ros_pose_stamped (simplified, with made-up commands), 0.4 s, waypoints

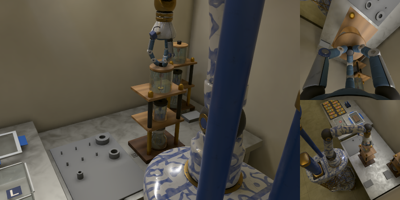R 438 -85 392, 0 0 -100, 100 3 0, 15, tips 0 -16 145, 13 8 146, -14 8 145. Base. Camera -299 462 676, 75 -51 -43, -55 -84 3
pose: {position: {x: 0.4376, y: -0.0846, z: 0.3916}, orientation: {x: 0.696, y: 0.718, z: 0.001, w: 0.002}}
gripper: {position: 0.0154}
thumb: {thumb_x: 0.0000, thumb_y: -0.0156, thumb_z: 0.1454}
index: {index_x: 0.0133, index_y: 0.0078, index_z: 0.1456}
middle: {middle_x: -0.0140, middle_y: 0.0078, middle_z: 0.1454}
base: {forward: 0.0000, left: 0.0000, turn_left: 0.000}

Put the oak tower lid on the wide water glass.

pose: {position: {x: 0.4377, y: -0.0845, z: 0.3882}, orientation: {x: 0.696, y: 0.718, z: 0.001, w: 0.002}}
gripper: {position: 0.0178}
thumb: {thumb_x: 0.0000, thumb_y: -0.0167, thumb_z: 0.1455}
index: {index_x: 0.0147, index_y: 0.0089, index_z: 0.1457}
middle: {middle_x: -0.0153, middle_y: 0.0090, middle_z: 0.1457}
base: {forward: -0.0001, left: 0.0002, turn_left: 0.000}
